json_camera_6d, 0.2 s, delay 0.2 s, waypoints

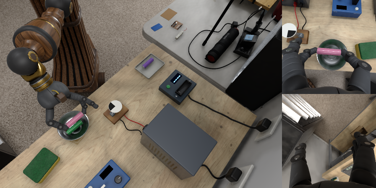R -705 34 565, -5 47 88, 100 -2 7, 126, tips 0 -75 145, 23 74 147, 0 74 147, -23 74 147. L -224 84 652, 42 74 53, -66 64 -38, 60, tips 0 40 141, 23 -78 145, 0 -37 143, -23 -78 145. Camera 706, 6 -47 -88
{"right": {"position": [-0.705, 0.034, 0.565], "rotation": [-0.055, -0.881, 0.469, 0.997, -0.023, 0.075], "gripper": 0.126, "thumb": [0.000, -0.075, 0.145], "index": [0.023, 0.074, 0.147], "middle": [0.000, 0.074, 0.147], "ring": [-0.023, 0.074, 0.147]}, "left": {"position": [-0.224, 0.084, 0.652], "rotation": [0.620, 0.190, -0.761, -0.664, 0.643, -0.381], "gripper": 0.060, "thumb": [0.000, 0.040, 0.141], "index": [0.023, -0.078, 0.145], "middle": [0.000, -0.037, 0.143], "ring": [-0.023, -0.078, 0.145]}}

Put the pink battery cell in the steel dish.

{"right": {"position": [-0.704, 0.035, 0.565], "rotation": [-0.054, -0.882, 0.469, 0.997, -0.022, 0.075], "gripper": 0.126, "thumb": [0.000, -0.075, 0.145], "index": [0.023, 0.074, 0.147], "middle": [0.000, 0.074, 0.147], "ring": [-0.023, 0.074, 0.147]}, "left": {"position": [-0.232, 0.095, 0.652], "rotation": [0.616, 0.193, -0.764, -0.672, 0.634, -0.382], "gripper": 0.044, "thumb": [0.000, 0.030, 0.139], "index": [0.023, -0.078, 0.145], "middle": [0.000, -0.022, 0.140], "ring": [-0.023, -0.078, 0.145]}}
